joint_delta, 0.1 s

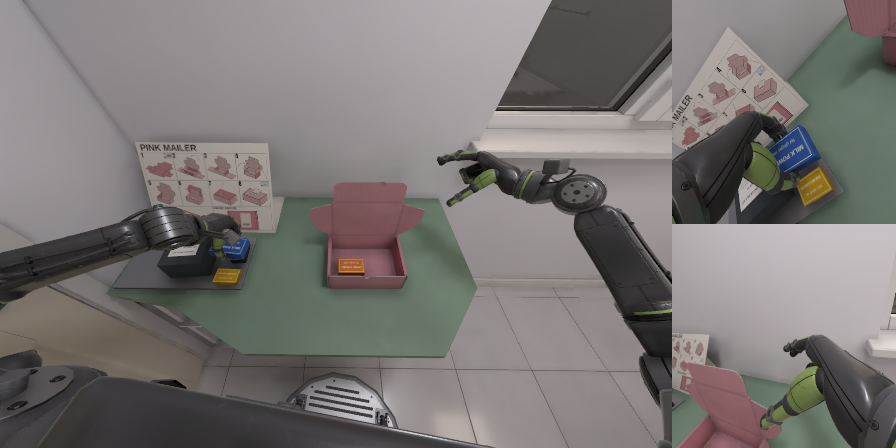R joints 41 49 -27 94 96 -45 13, 571 -189 1069, 10 79 -61, 93 14 34, 96, tips 15 -12 123, 24 106 124, 6 106 125, -10 40 66, -21 39 60. L joints 39 82 -56 128 40 -61 57, 411 352 909, 0 10 -99, -100 -4 0, 50, tips 14 -13 124, 24 -78 125, 6 -78 125, -10 -43 56, -22 -41 51. Torso joints 440. Base. Head 9 49. Camera 100 12 1406, 65 10 -75, 15 -99 0

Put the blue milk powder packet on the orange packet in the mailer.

R500500500500500500500500t500500500i500500500m500500500r500500501l500500500 L520388502526453366542486t502485498i499508499m500507498r500501500l500500500 B500500500 E499500
